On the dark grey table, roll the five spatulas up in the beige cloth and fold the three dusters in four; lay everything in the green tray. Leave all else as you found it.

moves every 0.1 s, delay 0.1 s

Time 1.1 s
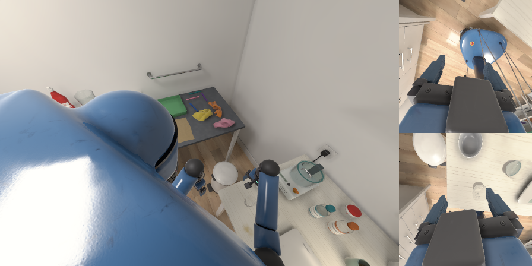C551 R576692310500600500565500424094e555647235 L496684308500600500565500424094e447643247 E550551

hold
E490504
E465515
E432530
E402543
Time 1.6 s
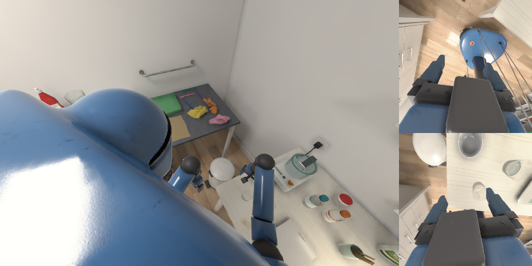C553 R569692317500600500571500429094e554647239 L490683308500600500571500429094e446642243 E545553

E386550
E389549
E410540
E444525
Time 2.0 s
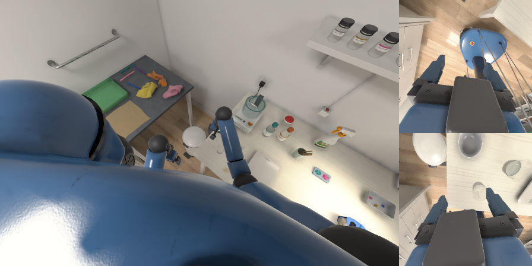C565 R524689342500600500595500469094e546644266 L458680298500600500595500469094e448639221 E518565

hold
hold
hold
hold
